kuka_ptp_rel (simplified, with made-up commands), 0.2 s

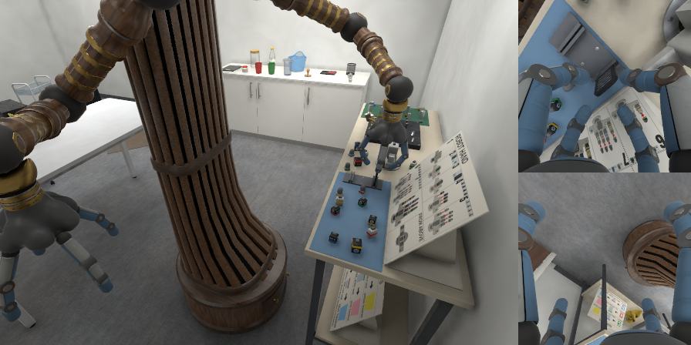R joints -13 -52 75 128 52 -102 -129, 50 -639 980, 0 0 -100, 0 100 0, 195, tips 0 -110 179, 109 0 179, 0 109 179, -109 0 179. L joints 47 69 -113 101 64 -73 -28, 606 192 885, 0 0 -100, -1 100 0, 64, tips 0 42 179, 42 0 179, 0 -42 179, -43 0 179. Torso joints 505. Base. Camera 581 -784 1448, -37 74 -56, 90 43 -3

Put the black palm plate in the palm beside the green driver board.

L: PTP_REL {A1 -0.06, A2 -0.93, A3 -0.56, A4 -1.31, A5 -0.72, A6 0.77, A7 -0.64}
L: GRIP(53.5)
L: SET_thumb({thumb_x 0.0, thumb_y -6.0, thumb_z 0.0})
L: SET_index({index_x -4.5, index_y 0.0, index_z 0.0})
L: SET_middle({middle_x 0.0, middle_y 5.1, middle_z 0.1})
L: SET_ring({ring_x 5.3, ring_y 0.0, ring_z 0.0})
